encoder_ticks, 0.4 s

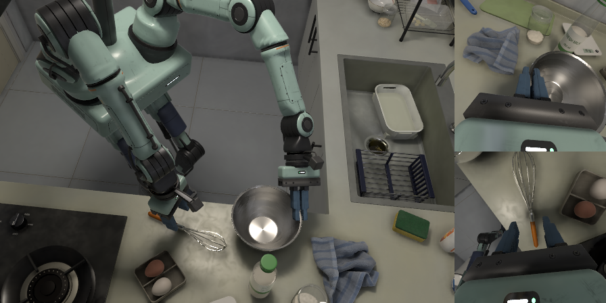R joints -17 27 -29 111 -3 25 156, 375 -238 72, 16 5 -99, 28 -96 0, 50. L joints -10 59 -3 70 82 20 63, 606 -39 85, 58 -60 -55, -69 -72 6, 9. Torso joints 277. Camera 720 -506 985, -34 45 -82, 76 65 4
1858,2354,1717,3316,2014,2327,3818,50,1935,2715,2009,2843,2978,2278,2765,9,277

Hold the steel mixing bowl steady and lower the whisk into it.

1882,2387,1732,3310,2031,2291,3811,38,1936,2717,2014,2842,2985,2271,2753,0,276
